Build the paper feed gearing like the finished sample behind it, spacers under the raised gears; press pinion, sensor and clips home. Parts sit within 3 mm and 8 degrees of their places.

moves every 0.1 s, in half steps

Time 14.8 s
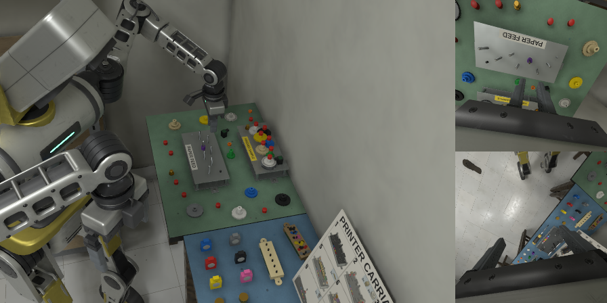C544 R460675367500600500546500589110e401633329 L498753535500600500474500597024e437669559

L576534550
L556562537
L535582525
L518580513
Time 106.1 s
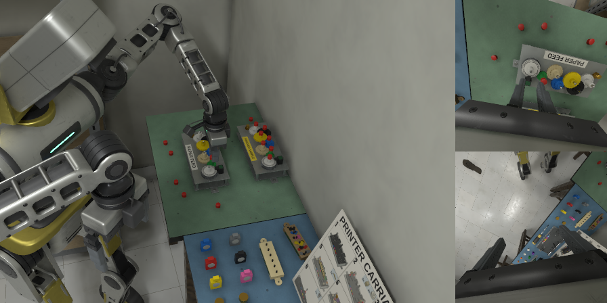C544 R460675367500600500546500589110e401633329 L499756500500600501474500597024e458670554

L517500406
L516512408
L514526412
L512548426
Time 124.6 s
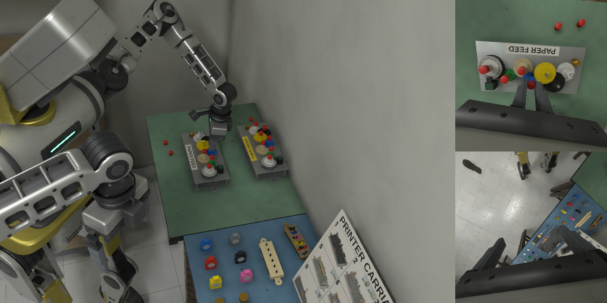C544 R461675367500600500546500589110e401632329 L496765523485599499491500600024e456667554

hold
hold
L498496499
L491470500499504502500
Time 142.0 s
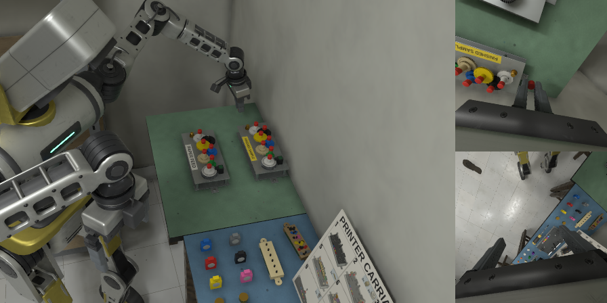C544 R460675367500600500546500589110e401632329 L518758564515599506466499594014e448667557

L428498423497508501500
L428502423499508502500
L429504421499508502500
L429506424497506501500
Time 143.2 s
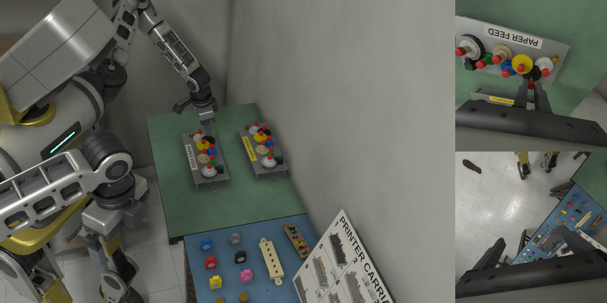C544 R460675367500600500546500589110e401632329 L493760536515599504474500597014e435659558

L500524500
L502522501
L500528500
L500530500
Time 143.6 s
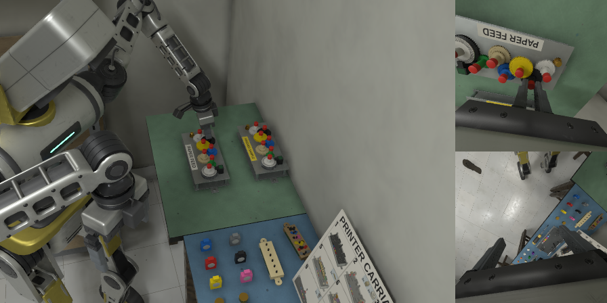C544 R460675367500600500546500589110e401632329 L493765536516599504474500597014e438660558

L499514502
L499500502
L500496500
hold
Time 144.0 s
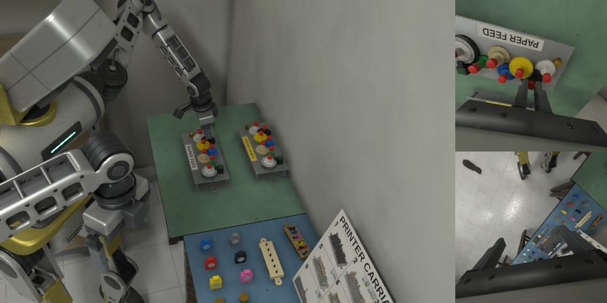C544 R461676367500600500546500589110e401633329 L493765536515599504474500597014e438660558

hold
hold
L500496500500500500510
hold
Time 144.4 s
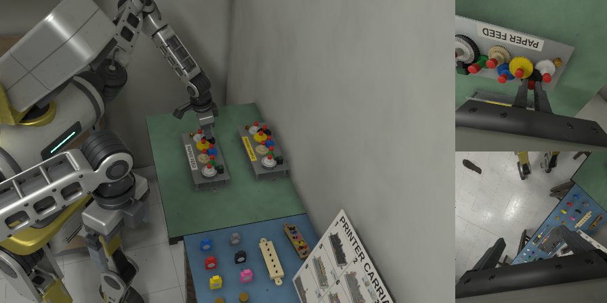C544 R461675367500600500546500589110e401632329 L493765536515599504474500597024e438660558

hold
L498498499
L500494500
L500472500
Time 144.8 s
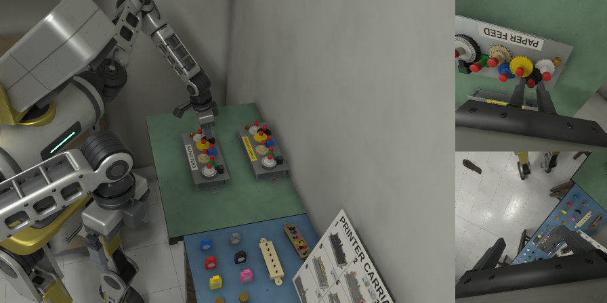C544 R461675367500600500546500589110e401632329 L493763536515599504474500597024e438660558

L501444498
L503422495e454480499
L507412485499500502536e459484499
L516414470e478492499
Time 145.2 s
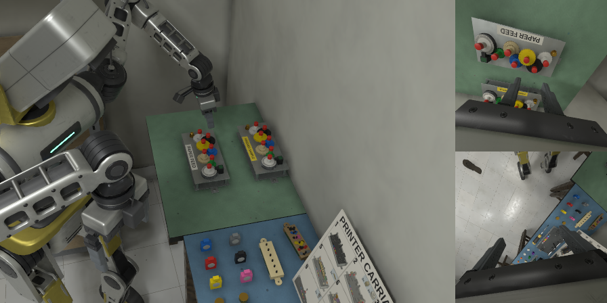C544 R460675367500600500546500589110e401632329 L494746534515599504474500597056e429656558

L526426457
L530454450
L526478453
L517494473
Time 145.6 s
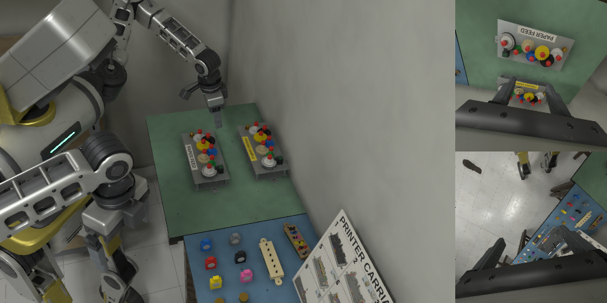C544 R461676367500600500546500589110e401632329 L500737524515599504474500597060e433657558

hold
L500500500
hold
hold
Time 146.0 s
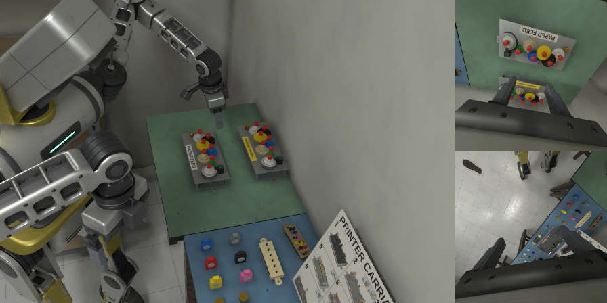C544 R461675367500600500546500589110e401632329 L500737524515599504474500597060e435657558

hold
hold
hold
hold
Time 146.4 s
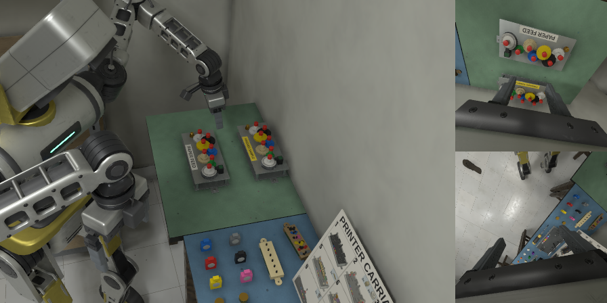C544 R461675367500600500546500589110e401632329 L500737524515599504474500597060e434657558

hold
hold
hold
hold
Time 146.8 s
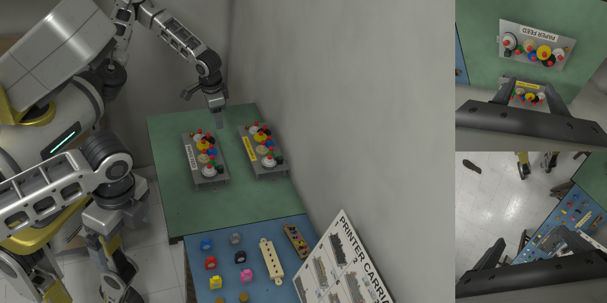C544 R461675367500600500546500589110e401632329 L500737524515599504474500597060e434657558

done
